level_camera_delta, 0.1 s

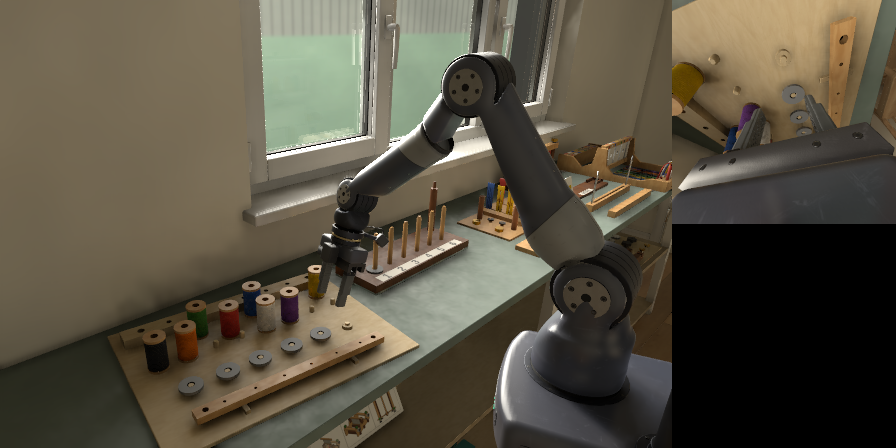R -5 552 937, -23 96 -17, 59 0 -81, 59. Base. Camera 649, 0 38 92, 100 -1 0

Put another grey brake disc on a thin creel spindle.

R484517475493510510500
